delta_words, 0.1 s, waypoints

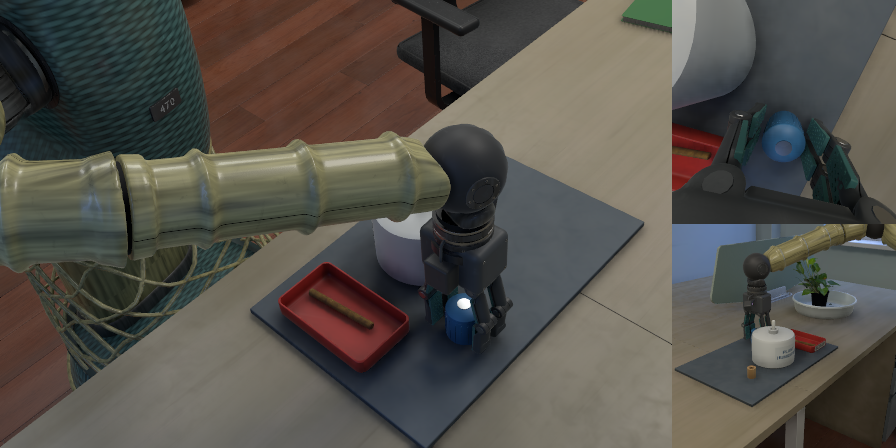R 62 737 575, 0 100 0, 72 0 -69, 56. Camera 774, -9 70 71, 99 12 0

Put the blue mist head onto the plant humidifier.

R down 3 tipaway 0
